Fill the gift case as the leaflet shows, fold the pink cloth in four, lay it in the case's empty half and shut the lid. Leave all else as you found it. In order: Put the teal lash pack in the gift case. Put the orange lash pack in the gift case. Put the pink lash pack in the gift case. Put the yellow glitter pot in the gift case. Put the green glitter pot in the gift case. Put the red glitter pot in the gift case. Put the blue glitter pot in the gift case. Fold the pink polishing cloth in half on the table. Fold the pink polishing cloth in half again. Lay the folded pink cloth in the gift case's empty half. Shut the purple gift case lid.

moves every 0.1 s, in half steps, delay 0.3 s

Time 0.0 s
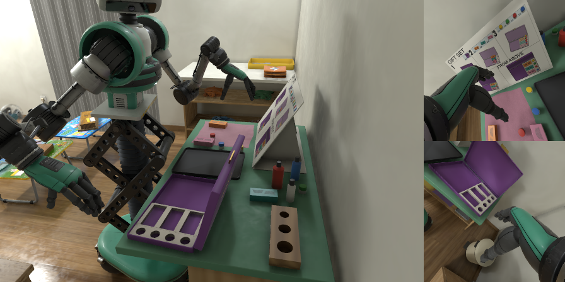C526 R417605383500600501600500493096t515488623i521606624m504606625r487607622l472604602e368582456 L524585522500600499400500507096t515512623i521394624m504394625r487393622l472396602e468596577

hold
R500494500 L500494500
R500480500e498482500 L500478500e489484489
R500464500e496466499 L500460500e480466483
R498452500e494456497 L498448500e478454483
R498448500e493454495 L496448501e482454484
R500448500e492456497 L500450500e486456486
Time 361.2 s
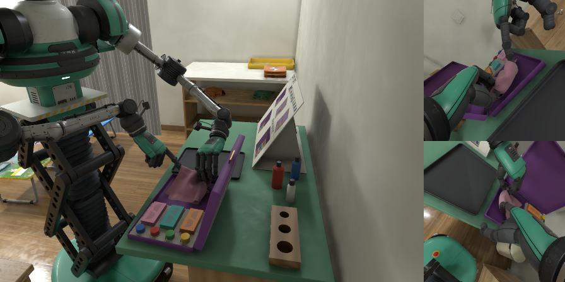C526 R449622453479597509594523474025t548549615i525638603m505540564r490538558l479538554e379561390 L492628444497591458548538579000t517456621i521442625m504443625r487447621l472445609e458563541

R543486449500474514500
R549494446500474514500
R555498445498476514500
R557500447498476512500
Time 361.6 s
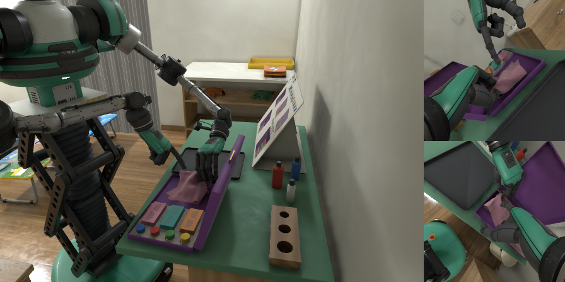C526 R454615442466594502594534493025t548549615i525638603m505540564r490538558l479538554e383553386 L492628444497591458548538579000t517456621i521442625m504443625r487447621l472445609e458563541

R552504452500478512500
R545510461501480510500
R538514473499484508500
R526520485497490506500
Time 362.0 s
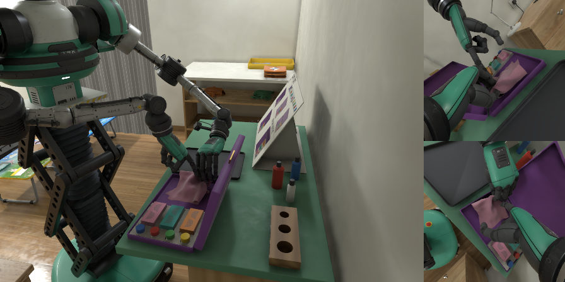C526 R466615430456590495589544510025t548549615i525638603m505540564r490538558l479538554e392549391 L492628444497591458548538579000t517456621i521442625m504443625r487447621l472445609e458563541

R517520494
R510518497498498502500
R504512499
R502504500500498500500
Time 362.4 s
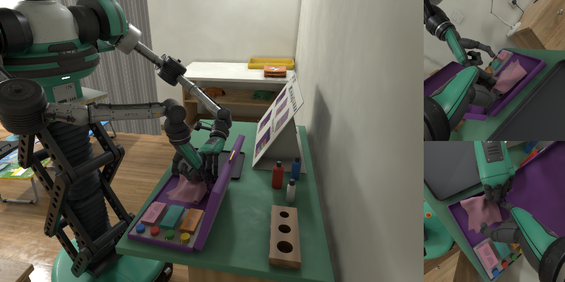C526 R473618425451587490585550518025t548549615i525638603m505540564r490538558l479538554e398548398 L492628444497591458548538579000t517456621i521442625m504443625r487447621l472445609e458563541

R500500500
hold
hold
R500502500500498498500
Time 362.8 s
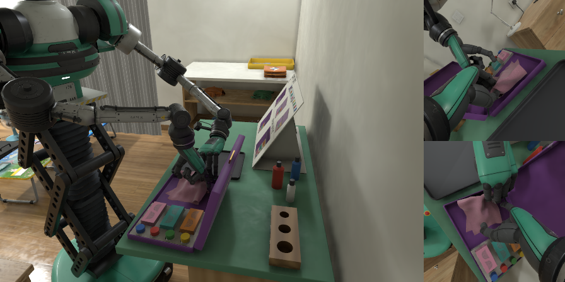C526 R474621424451586489584551519025t548549615i525638603m505540564r490538558l479538554e399549400 L492628444497591458548538579000t517456621i521442625m504443625r487447621l472445609e458563541

R502506498500494498500
R504508497500490498500
R504510499501488496500
R504510499501488496500
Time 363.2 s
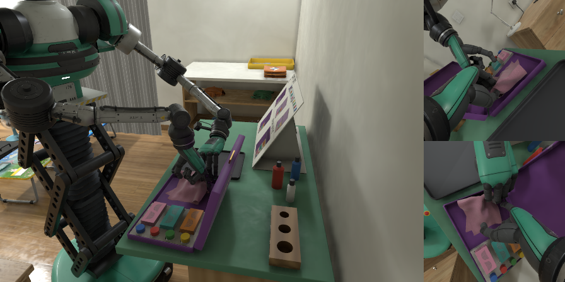C526 R474621424452587488584550521025t548549615i525638603m505540564r490538558l479538554e399549400 L492628444497591458548538579000t517456621i521442625m504443625r487447621l472445609e458563541

R502510496501488496500
R502508498502490496500
R502508498502490496500
R502510498501490496500
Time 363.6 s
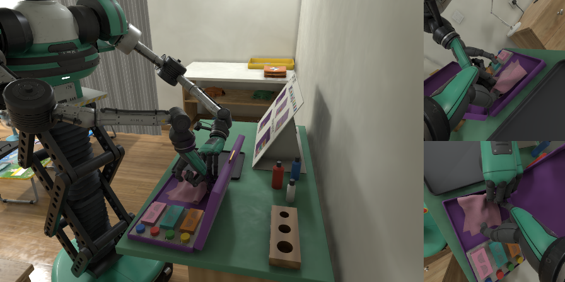C526 R475623424455588484583548529025t548549615i525638603m505540564r490538558l479538554e399550400 L492628444497591458548538579000t517456621i521442625m504443625r487447621l472445609e458563541

R502510498501492496500
R502510498502492496500
R500508502
R495506505500498500500
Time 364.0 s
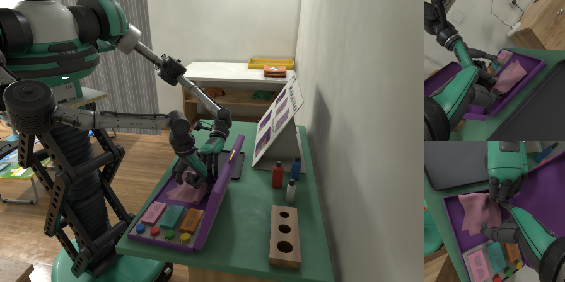C526 R476626423459589482582545535025t548549615i525638603m505540564r490538558l479538554e398551401 L492628444497591458548538579000t517456621i521442625m504443625r487447621l472445609e458563541

R495504507
R495506507
R495506505
R496506503
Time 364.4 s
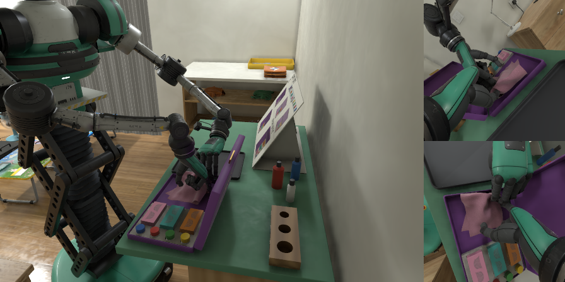C526 R475627424460590482581544537025t548549615i525638603m505540564r490538558l479538554e398551401 L492628444497591458548538579000t517456621i521442625m504443625r487447621l472445609e458563541

R498506500 Lt500497500i499505499m500502500
R500508500i501500501e502496500 Lt499502501i499503499m500501500
R500506502 Lt499501501r500501500l500501500
R500504500i501500500 Lt499499500i500504499m500502499
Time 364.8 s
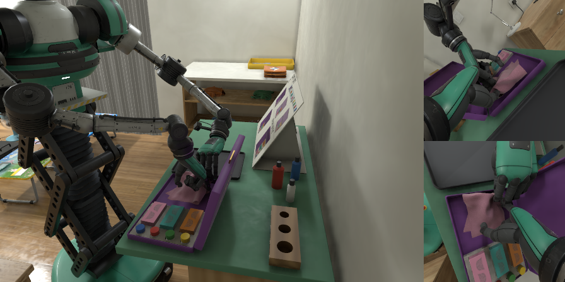C526 R475629424460590482582544537026t548549615i525638603m505540564r490538558l479538554e397552401 L492628444497591458549538579000t517457621i521442625m504444625r487447621l472445609e458563541

R500504500i501502498
R498504500
R498498500 Lr500501500l500501500
R500498500i500502498
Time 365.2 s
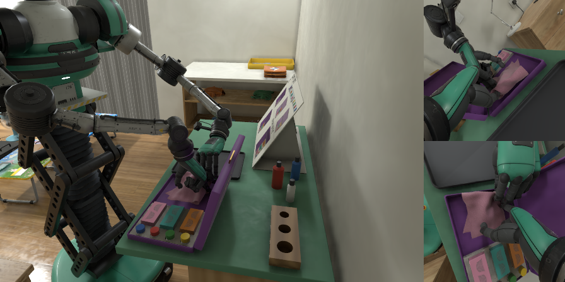C526 R475630425460590482582544537025t548549615i525638604m505540564r490538558l479538554e398552401 L492628444497591458548538579000t516459623i521444625m504444625r487448621l472446609e458563541

hold
Ri500501499
hold
hold
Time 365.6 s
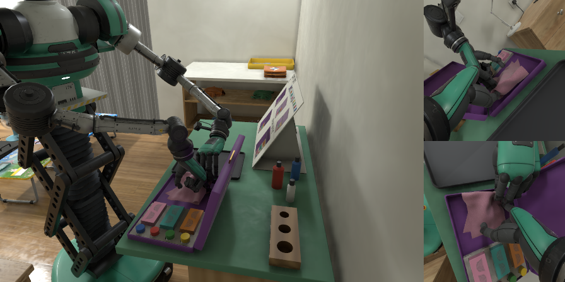C526 R475630424460590482582544537027t548549615i526641601m505540564r490538558l479538554e398552401 L492628444497591458548538579000t516459623i521444625m504444625r487449621l472447609e458563541

R496492498
R495486495
R491490493
R489496493
R493504493
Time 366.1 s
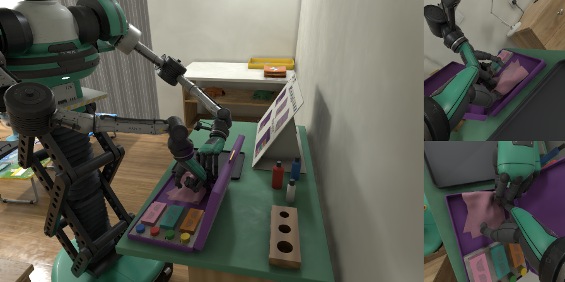C526 R474629424460590482582544537027t548549615i526641600m505540564r490538558l479538554e397551400 L492628444497591458548538579000t516459623i521444625m504444625r487449621l472447609e458563541

R498508498
hold
R500502500
hold
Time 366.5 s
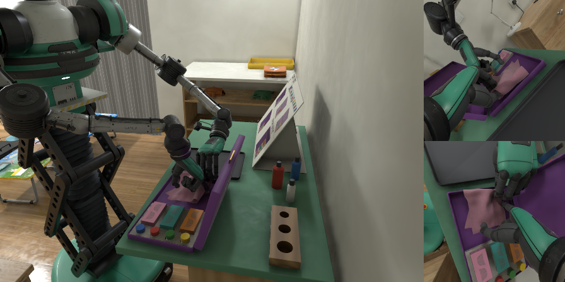C526 R473628423460590482582544537027t548549615i526641600m505540564r490538558l479538554e396552398 L492628444497591458548538579000t516459623i521444625m504444625r487449621l472447609e458563541

R498500500
hold
hold
R500502500
R500504500
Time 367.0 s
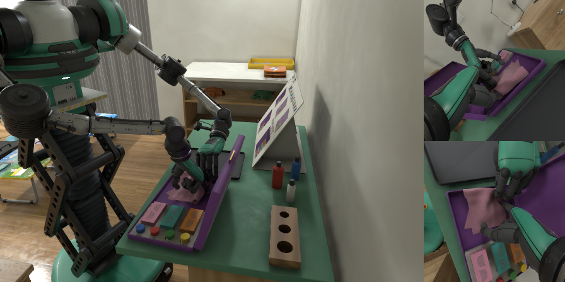C526 R473629423460590482582544537027t548549615i526641600m505540564r490538558l479538554e396552398 L492628444497591458548538579000t516459623i521444625m504444625r487449621l472447609e458563541

hold
R498502500
hold
R496502498
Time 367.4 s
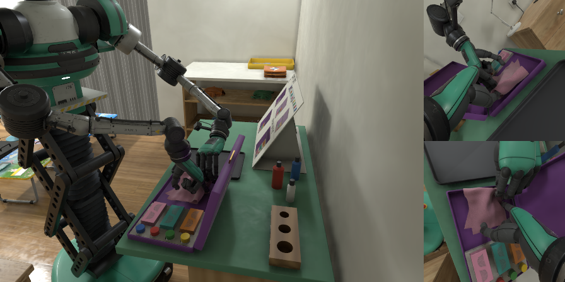C526 R473630423460590482581544537027t548549615i526641600m505540564r490538558l479538554e396552399 L492628444497591458548538579000t516459623i521444625m504444625r487449621l472447609e458563541

R497502494
R495502489
R496500485
R496500483
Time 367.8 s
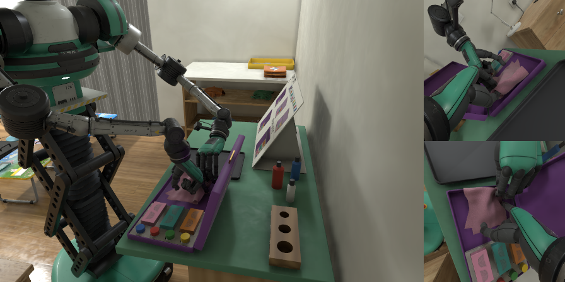C526 R472630422460590482582544537028t548549615i526642599m505540564r490538558l479538554e395552398 L492628444497591458548538579000t516459623i521444625m504444625r487449621l472447609e458563541

R496498481
R496498481
hold
hold
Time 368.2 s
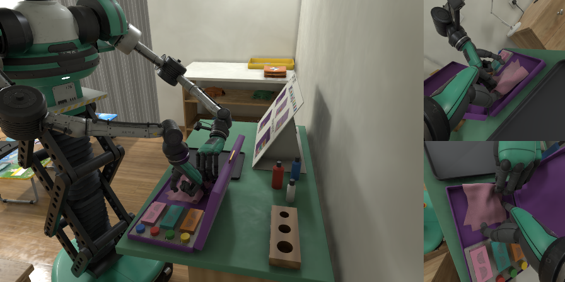C526 R472630419460590482582544538028t548549615i527642599m505540564r490538558l479538554e394552396 L492628444497591458548538579000t516459623i521444625m504444625r487449621l472447609e458563541

hold
R501486506
R504474513500500498500
R507478523
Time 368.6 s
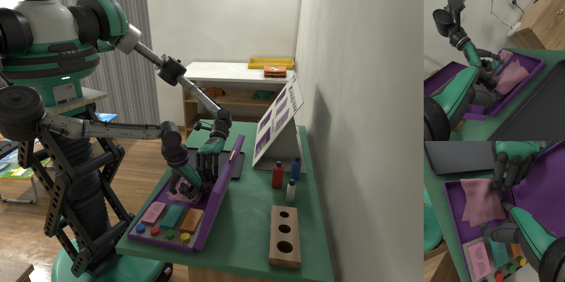C526 R471630417460590482581544537027t548549615i526641600m505540564r490538558l479538554e394552396 L492628444497591458548538579000t516459623i521444625m504444625r487449621l472447609e458563541

R508492529
R507506523
R504514513
R501512506
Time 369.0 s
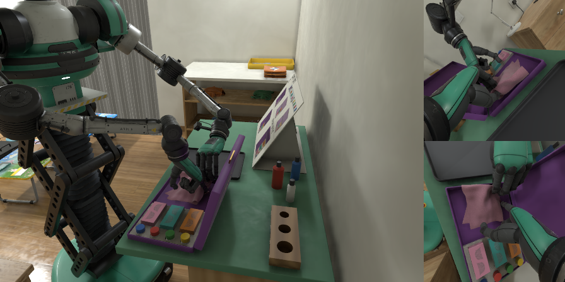C526 R472626421461590482582543537027t548549615i526641600m505540564r490538558l479538554e395551397 L492628444497591458548538579000t516459623i521444625m504444625r487449621l472447609e458563541

hold
R498500500
hold
hold
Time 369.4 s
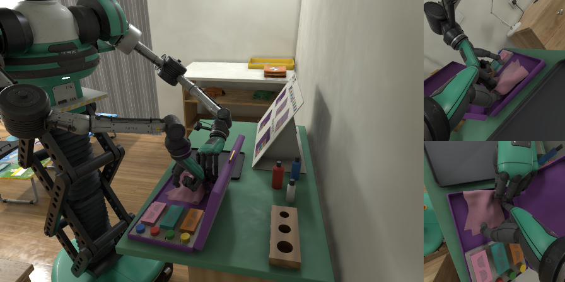C526 R473628424460590482582544537027t548549615i526641600m505540564r490538558l479538554e396552399 L492628444497591458548538579000t516459623i521444625m504444625r487449621l472447609e458563541

hold
R500500500
R498502500
R496504499
R496504499
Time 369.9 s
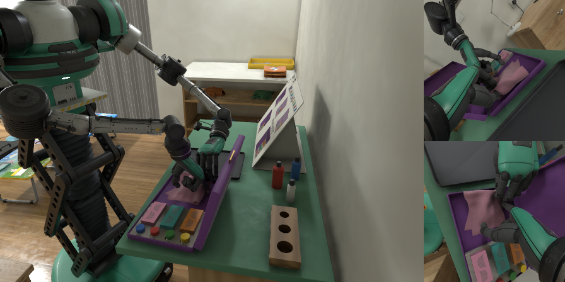C526 R473628424460590482582544537027t548549615i526641600m505540564r490538558l479538554e396552398 L492628444497591458548538579000t516459623i521444625m504444625r487449621l472447609e458563541

R498504500
R498504500
R498504500
R498504498
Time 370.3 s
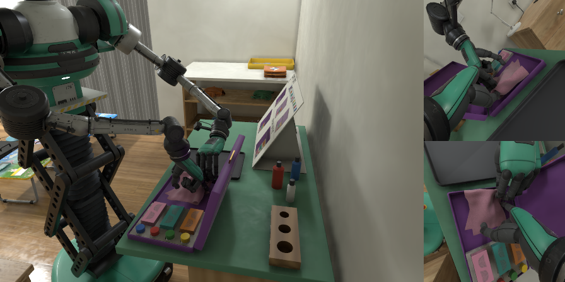C526 R473629424460590482582544537027t548549615i526641600m505540564r490538558l479538554e395553398 L492628444497591458548538579000t516459623i521444625m504444625r487449621l472447609e458563541

R498504498
hold
R498502500
hold
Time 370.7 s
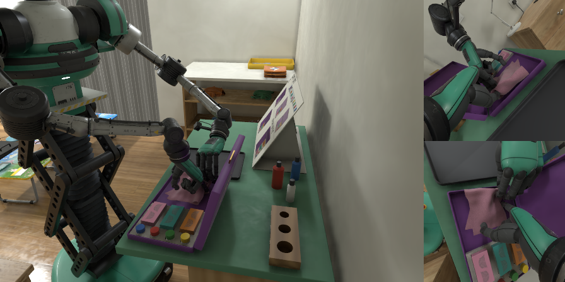C526 R472630423461590482582543538027t548549615i526642599m505540564r490538558l479538554e395553398 L492628444497591458548538579000t516459623i521444625m504444625r487449621l472447609e458563541

hold
hold
R498504500
hold
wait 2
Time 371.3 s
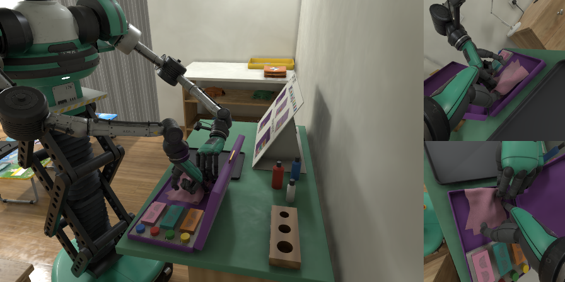C526 R472630423461590482582543538028t548549615i526642599m505540564r490538558l479538554e395553398 L492628444497591458548538579000t516459623i521444625m504444625r487449621l472447609e458563541

hold
R498504500
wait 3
R498504498
R497504496
R497504492
R496504487
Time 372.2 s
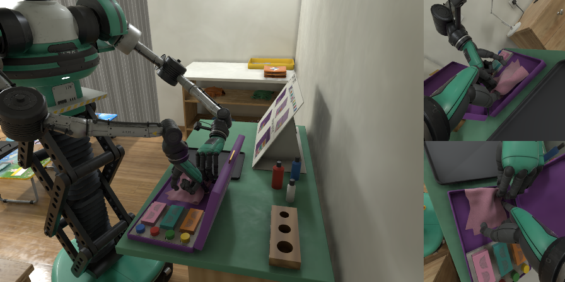C526 R472631423462591482582542538028t548549615i526642599m505540564r490538558l479538554e394553398 L492628444497591458548538579000t516459623i521444625m504444625r487449621l472447609e458563541

R496502483
R495502479
R495502479
R495500479
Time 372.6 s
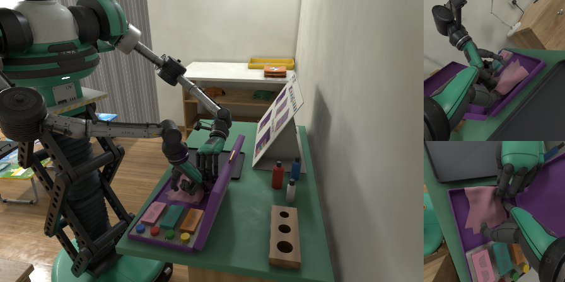C526 R472631422462591482582542538028t548549615i528643597m505540564r490538558l479538554e394553397 L492628444497591458548538579000t516459623i521444625m504444625r487449621l472447609e458563541

R495500477
R495500477
R495500479
R495500479
